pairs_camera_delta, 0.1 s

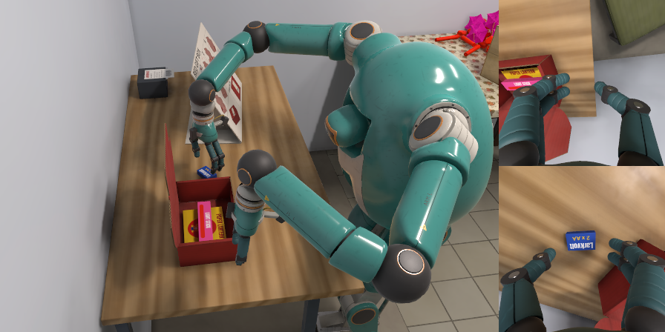R -130 -16 1393, 0 78 63, 65 48 -59, 79, tips 0 -49 146, 12 48 147, -12 48 146. L -19 179 990, -14 74 66, -4 66 -75, 36, tips 0 27 145, 12 -26 146, -12 -26 146. Base. Camera 915, 0 -78 -62

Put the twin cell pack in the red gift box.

R: position x=+0 y=+18 z=+14 rotation rx=-0.1 ry=-0.3 rz=-0.2 grip=+1 thumb thumb_x=+0 thumb_y=+0 thumb_z=+0 index index_x=+0 index_y=+0 index_z=+0 middle middle_x=+0 middle_y=+0 middle_z=+0 | L: position x=+0 y=+0 z=+0 grip=+1 thumb thumb_x=+0 thumb_y=+0 thumb_z=+0 index index_x=+0 index_y=+0 index_z=+0 middle middle_x=+0 middle_y=+0 middle_z=+0 | base forward=+0 left=+0 turn_left=+0.0
